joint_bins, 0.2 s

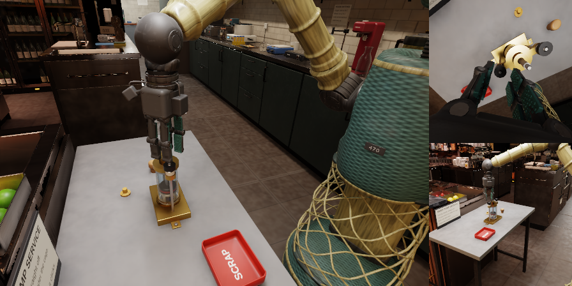R joints 142 15 21 83 -27 -67 -101, 839 -211 217, 0 -1 -100, -86 -50 0, 36. Torso joints 482. Base. Camera 1037 231 496, -53 -70 -48, -81 59 3

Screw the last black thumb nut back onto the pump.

134 133 126 126 127 120 123 81 128 128 128 128
